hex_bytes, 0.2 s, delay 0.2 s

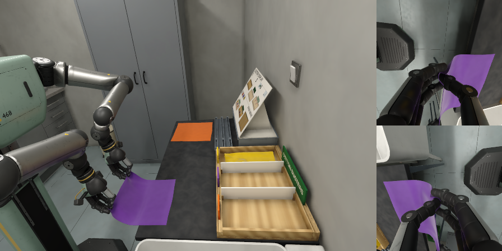R -379 615 590, 24 97 -2, -96 24 11, 0, tips 0 -6 143, 23 -7 143, 0 8 148, -23 -4 145. L -358 615 775, 24 97 -3, 96 -24 -11, 0, tips 0 8 144, 23 6 143, 0 -6 149, -23 4 145. Base. Camera 682, -5 45 89, 99 11 0

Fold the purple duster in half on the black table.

8035BA7A86DD7FD7E8FFF800800800800800800800800800800800800803A3A7B09337FF800FF3800800800800800800800800800800800800800800800
